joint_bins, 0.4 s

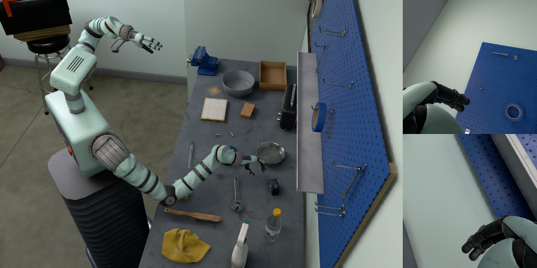R joints 23 27 8 91 8 -74 39, 562 -482 224, 26 -44 -86, 85 -32 42, 33, tips 12 17 104, 18 62 106, 4 63 105. L joints 100 62 -41 120 93 -50 30, 350 -21 694, 61 -53 -59, 3 76 -64, 81, tips 13 10 103, 18 -89 104, 3 -90 105. Torso joints 450. Camera -212 -1172 1537, 39 57 -73, 82 -57 -1

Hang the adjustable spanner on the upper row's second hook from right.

121 103 142 122 144 102 150 104 128 128 128 128 128 128 128 128 128 128 128 128 128 128 128 128 255 128 128 128 128 128 128 128 128 128 128
